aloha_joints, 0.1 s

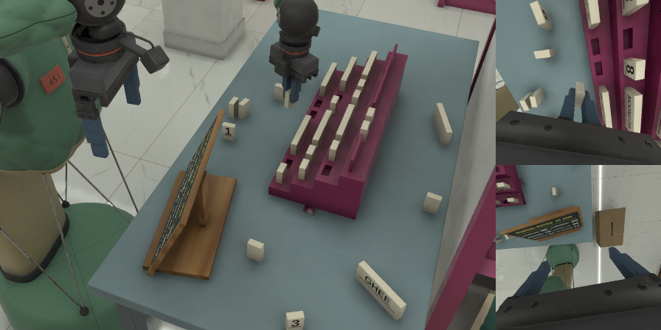R joints -1 121 32 123 -48 95 -136, 487 -371 361, 0 0 -100, 0 -100 0, 110. L joints 119 39 -115 116 -72 75 126, 671 108 86, -1 0 -100, 83 -56 0, 13. Torso joints 501. Base. Camera 813 -919 877, -16 69 -70, 97 24 0
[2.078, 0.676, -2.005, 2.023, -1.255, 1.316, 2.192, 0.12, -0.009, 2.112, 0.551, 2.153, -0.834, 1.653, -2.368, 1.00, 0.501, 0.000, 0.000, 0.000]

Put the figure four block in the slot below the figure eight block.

[2.089, 0.664, -2.045, 1.951, -1.243, 1.297, 2.468, 0.00, -0.008, 2.113, 0.552, 2.151, -0.832, 1.655, -2.369, 1.00, 0.500, 0.000, 0.000, 0.000]
